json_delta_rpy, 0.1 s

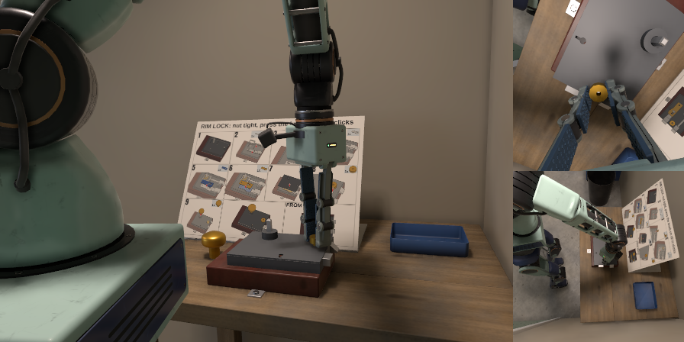R 387 -239 83, 0 0 -100, 84 55 0, 25. Base. Camera -299 -247 304, 97 15 -16, 15 -99 -5

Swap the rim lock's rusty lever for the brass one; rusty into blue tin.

{"arm": {"grip": 0.26}}
